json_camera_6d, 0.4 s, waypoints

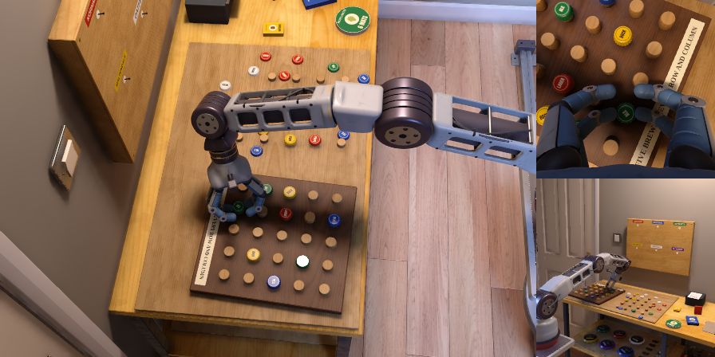R -61 79 1476, 19 83 52, -96 27 -7, 21, tips 18 -19 131, 18 18 130, -18 20 131, -18 -20 131. Base. Camera 1370, -6 -48 -88
{"arm": {"position": [-0.061, 0.079, 1.476], "rotation": [0.198, 0.489, -0.849, -0.961, 0.269, -0.069], "gripper": 0.021, "thumb": [0.018, -0.019, 0.131], "index": [0.018, 0.018, 0.130], "middle": [-0.018, 0.020, 0.131], "ring": [-0.018, -0.020, 0.131]}, "base": [0.000, 0.000, 0.000]}

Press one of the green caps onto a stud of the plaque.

{"arm": {"position": [-0.062, 0.074, 1.468], "rotation": [0.198, 0.488, -0.850, -0.960, 0.270, -0.069], "gripper": 0.030, "thumb": [0.018, -0.023, 0.130], "index": [0.018, 0.023, 0.130], "middle": [-0.018, 0.024, 0.130], "ring": [-0.018, -0.023, 0.130]}, "base": [0.000, 0.000, 0.000]}
